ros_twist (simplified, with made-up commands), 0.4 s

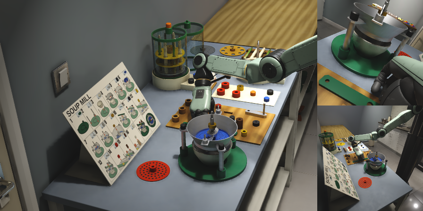R 634 -39 18, -21 2 -98, -11 99 4, 20, tips 22 29 128, 23 83 131, 8 52 89, -14 49 80. Base. Camera -66 1457 1059, 46 -74 -49, -87 -50 -6

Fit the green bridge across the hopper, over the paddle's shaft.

twist: {linear: {x: 0.001, y: 0.000, z: -0.028}, angular: {x: 0.00, y: 0.00, z: 0.00}}
gripper: {position: 0.013}
thumb: {thumb_x: 0.000, thumb_y: 0.008, thumb_z: 0.000}
index: {index_x: 0.005, index_y: -0.018, index_z: 0.000}
middle: {middle_x: 0.000, middle_y: 0.000, middle_z: 0.000}
ring: {ring_x: 0.000, ring_y: 0.000, ring_z: 0.000}
cmd_vel: {linear: {x: 0.000, y: 0.000}, angular: {z: 0.000}}
